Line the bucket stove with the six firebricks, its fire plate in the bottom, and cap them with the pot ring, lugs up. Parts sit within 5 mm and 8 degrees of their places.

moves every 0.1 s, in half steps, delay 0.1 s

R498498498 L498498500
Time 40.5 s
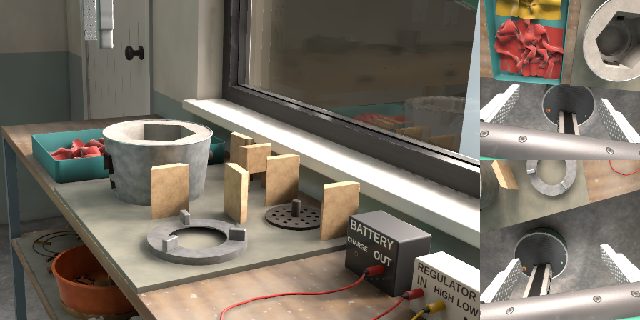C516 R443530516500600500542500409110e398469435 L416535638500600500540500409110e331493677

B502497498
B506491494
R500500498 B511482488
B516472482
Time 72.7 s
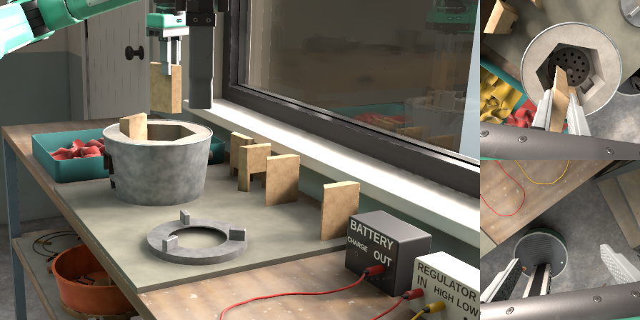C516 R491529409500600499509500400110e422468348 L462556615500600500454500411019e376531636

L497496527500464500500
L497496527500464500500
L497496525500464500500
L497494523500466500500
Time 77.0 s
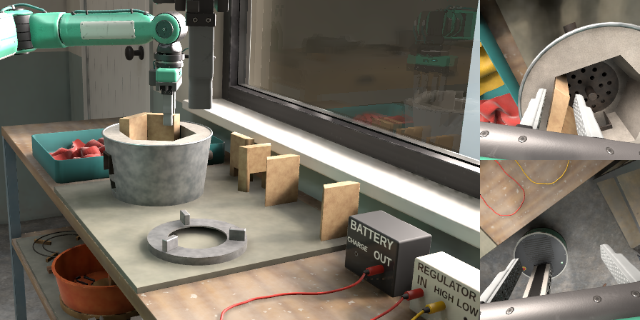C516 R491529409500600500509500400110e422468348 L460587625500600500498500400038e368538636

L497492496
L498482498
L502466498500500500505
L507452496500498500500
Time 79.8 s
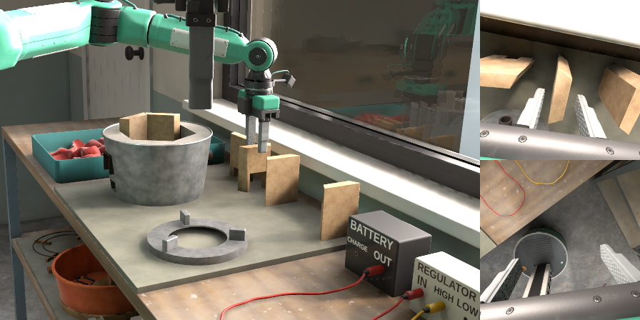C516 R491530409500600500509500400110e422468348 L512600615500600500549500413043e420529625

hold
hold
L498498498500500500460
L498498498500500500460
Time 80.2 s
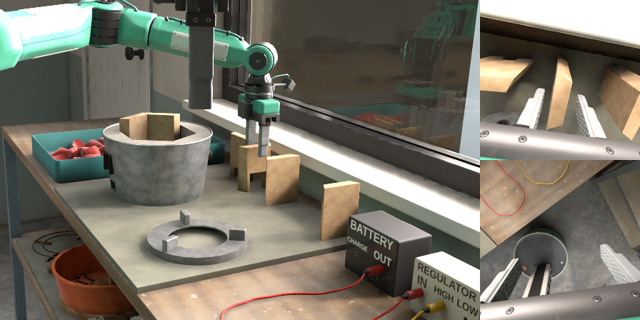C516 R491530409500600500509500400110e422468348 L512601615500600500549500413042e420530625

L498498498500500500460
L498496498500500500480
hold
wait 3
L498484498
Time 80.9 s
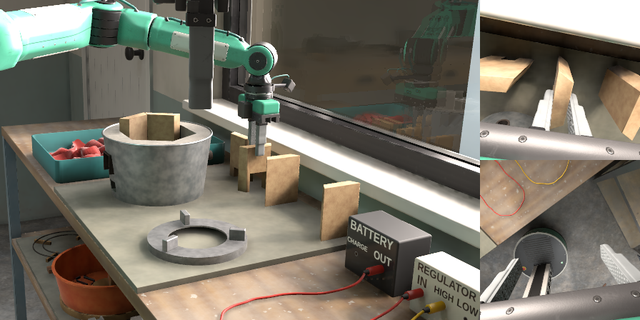C516 R491530409500600500509500400110e422468348 L512602615500600499549500413019e420530625

L498468498e502486498
L495444497502498500500e498476498
L489422494502494500500e492476502
L480406494500488498500e483474506
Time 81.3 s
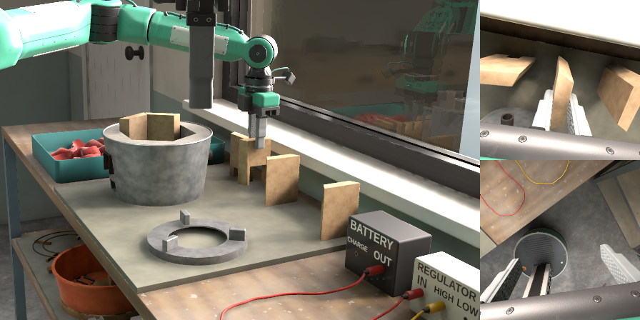C516 R491530409500600499509500400110e422468348 L511593615500600500550500413019e418526626

L472402491498484498500e475470507
L462404491500478500500
L455406489500472502500
L450412486500468500500
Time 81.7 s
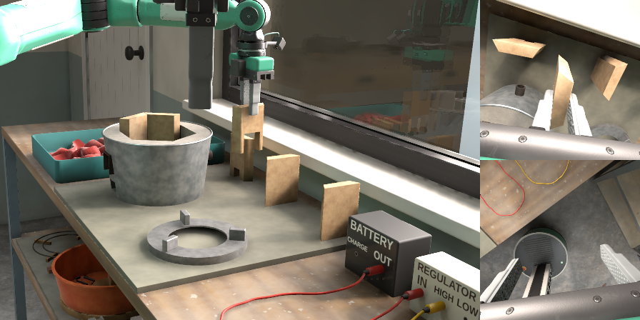C516 R491529409500600500509500400110e422468348 L505573614500600500562500421019e411520628

L446420484500466500500
L442438485500464500500
L442456485500464500500
L442476485498464500500
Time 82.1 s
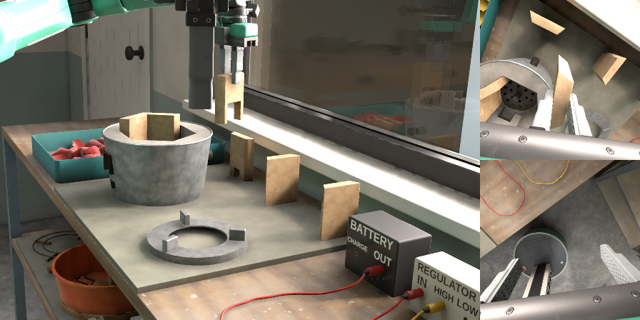C516 R491529409500600500509500400110e422468348 L493557611501600500580500440019e401519631

L442488485498464500500e459504510
L442494485500464500500e459508510
L442496485500464500500
L442498485500464500500
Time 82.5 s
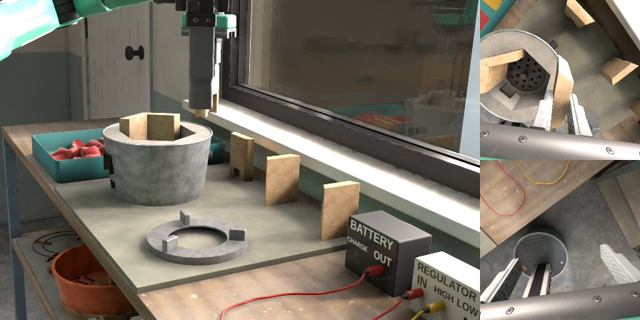C516 R491529409500600499509500400110e422468348 L480555608500600500594500465019e391522634

L444498485500466500500
L442496485498466502500
L442496485498464502500
L442496485500464500500
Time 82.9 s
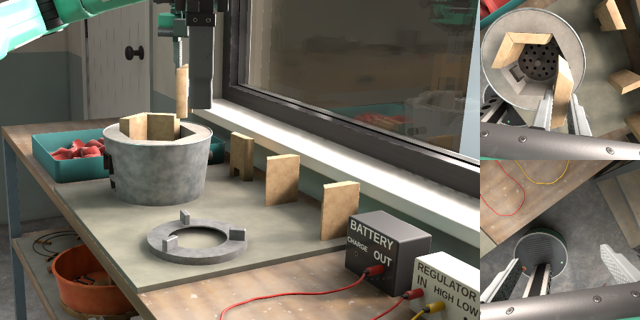C516 R491530409500600500509500400110e422468348 L468556606500600500600500491019e382527636

L442496485500464500500
L442496485500464500500
L444498485500466500500
L444498485500466500500
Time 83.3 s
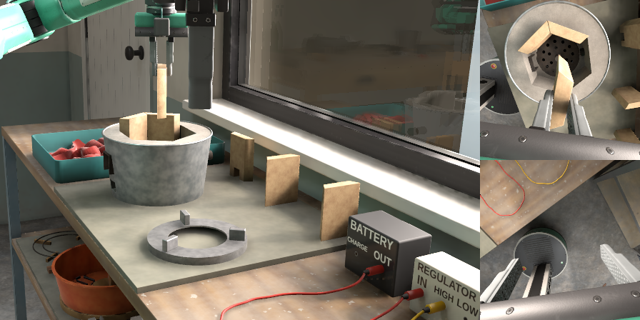C516 R491529409500600500509500400110e422468348 L456556603500600500598500519019e373533636

L444496485500466500500
L448496486500470500500
L459496488500474500500
L472496491498482502500
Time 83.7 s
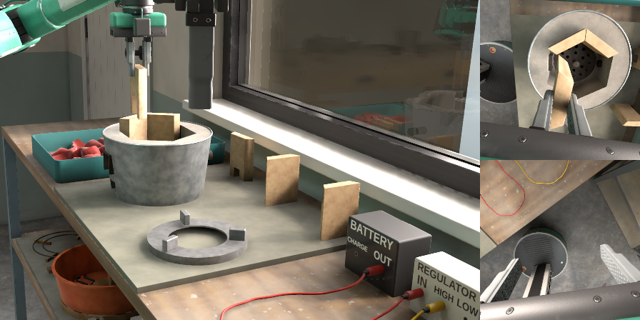C516 R491529409500600500509500400110e422468348 L444556600501600500591499542019e365538636

L483496495498490502500
L491498498500496500500
hold
hold
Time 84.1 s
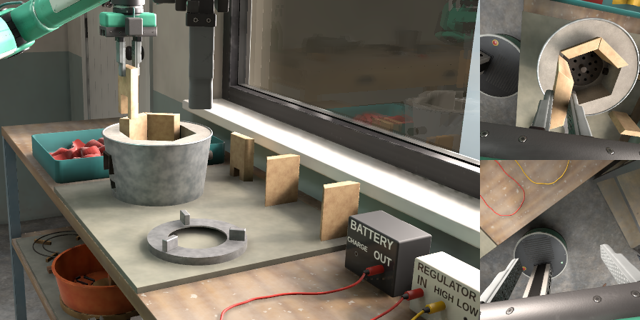C516 R491530409500600499509500400110e422468348 L441556600500600500588500548019e364539636

L499504496
L503514495502500500500
L502526498e496510499
L498534500e493518497
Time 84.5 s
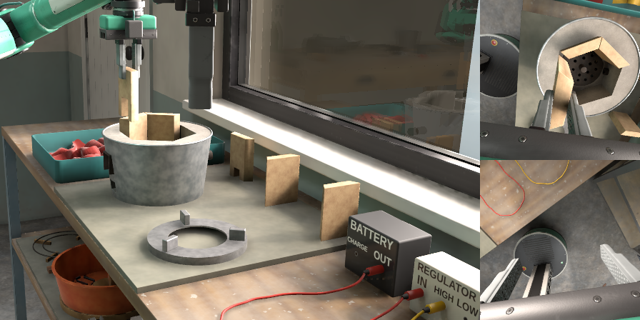C516 R491530409500600499509500400110e422468348 L442558599500600501588500548019e363540636

L498540502e487514498
L498542502
L496538501
L495530497
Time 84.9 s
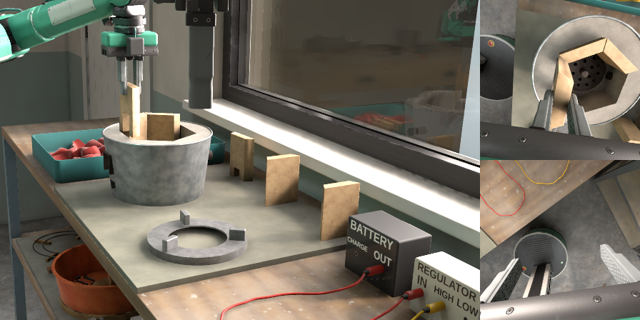C516 R491529409500600500509500400110e422468348 L442568600500600500588500548019e360543635

L495522497
L496514499
L498504498
hold
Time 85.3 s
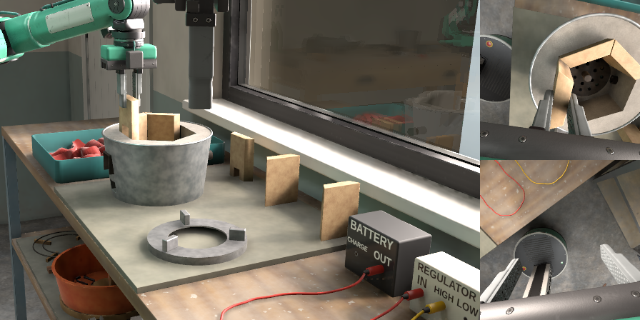C516 R491529409500600500509500400110e422468348 L441573600500600500588500548019e358544635

hold
L497502496
L497508496
L498510498
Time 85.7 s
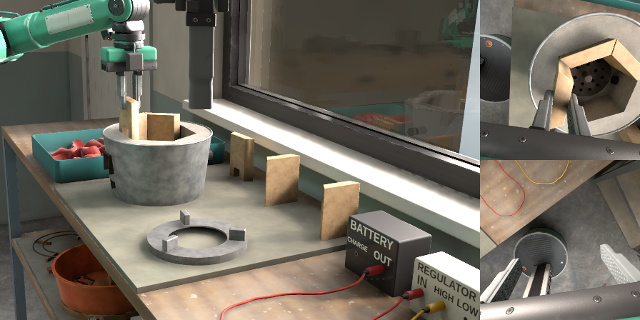C516 R491530409500600500509500400110e422468348 L441574600500600500588500548019e358544635

L498510498
L498512498
L498516498
L498522498
